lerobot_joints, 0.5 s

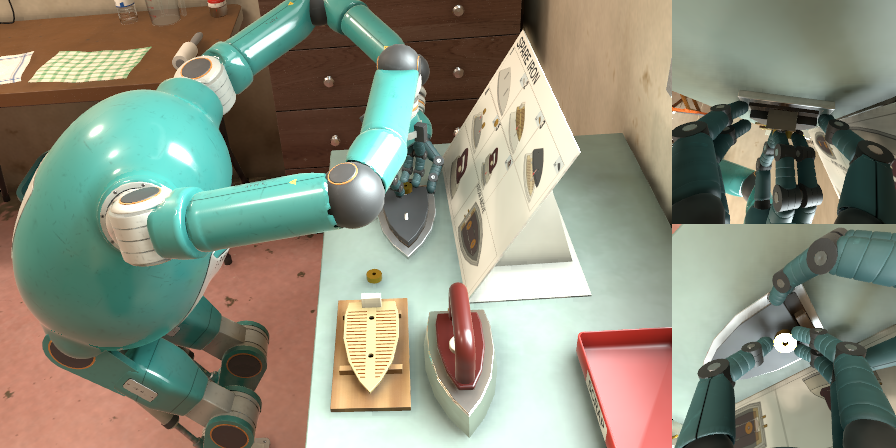R joints 128 40 -67 91 -80 100 -160, 491 16 45, 0 1 -100, 49 87 1, 21, tips 0 -20 145, 12 16 146, -12 19 147. L joints 127 77 -97 108 -29 43 28, 492 46 23, -9 -79 -61, 99 -5 -9, 76, tips 0 47 146, 12 -47 147, -12 -46 146. Torso joints 320. Base. Camera 491 -1167 830, -9 80 -59, 99 4 -9
{"right_j1.pos": 127.7, "right_j2.pos": 39.7, "right_j3.pos": -67.4, "right_j4.pos": 90.7, "right_j5.pos": -79.8, "right_j6.pos": 100.2, "right_j7.pos": -160.0, "right_grip.pos": 17, "right_thumb_x.pos": 0.0, "right_thumb_y.pos": -20.4, "right_thumb_z.pos": 145.0, "right_index_x.pos": 11.5, "right_index_y.pos": 16.2, "right_index_z.pos": 145.8, "right_middle_x.pos": -11.5, "right_middle_y.pos": 19.0, "right_middle_z.pos": 147.0, "left_j1.pos": 127.0, "left_j2.pos": 76.9, "left_j3.pos": -97.0, "left_j4.pos": 107.6, "left_j5.pos": -28.8, "left_j6.pos": 43.2, "left_j7.pos": 27.5, "left_grip.pos": 61, "left_thumb_x.pos": 0.0, "left_thumb_y.pos": 47.3, "left_thumb_z.pos": 145.5, "left_index_x.pos": 11.5, "left_index_y.pos": -46.8, "left_index_z.pos": 146.8, "left_middle_x.pos": -11.5, "left_middle_y.pos": -45.5, "left_middle_z.pos": 146.4, "t1.pos": 319.6, "forward.pos": 0.0, "left.pos": 0.0, "turn_left.pos": 0.0}

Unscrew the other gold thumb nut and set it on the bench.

{"right_j1.pos": 129.0, "right_j2.pos": 40.0, "right_j3.pos": -68.3, "right_j4.pos": 90.2, "right_j5.pos": -78.8, "right_j6.pos": 100.0, "right_j7.pos": -144.9, "right_grip.pos": 17, "right_thumb_x.pos": 0.0, "right_thumb_y.pos": -20.6, "right_thumb_z.pos": 144.9, "right_index_x.pos": 11.5, "right_index_y.pos": 16.2, "right_index_z.pos": 145.7, "right_middle_x.pos": -11.5, "right_middle_y.pos": 19.3, "right_middle_z.pos": 146.9, "left_j1.pos": 126.6, "left_j2.pos": 76.8, "left_j3.pos": -97.4, "left_j4.pos": 107.7, "left_j5.pos": -29.3, "left_j6.pos": 43.0, "left_j7.pos": 27.2, "left_grip.pos": 49, "left_thumb_x.pos": 0.0, "left_thumb_y.pos": 23.2, "left_thumb_z.pos": 142.5, "left_index_x.pos": 11.5, "left_index_y.pos": -6.8, "left_index_z.pos": 137.8, "left_middle_x.pos": -11.5, "left_middle_y.pos": -45.9, "left_middle_z.pos": 146.4, "t1.pos": 319.2, "forward.pos": 0.0, "left.pos": 0.0, "turn_left.pos": 0.0}
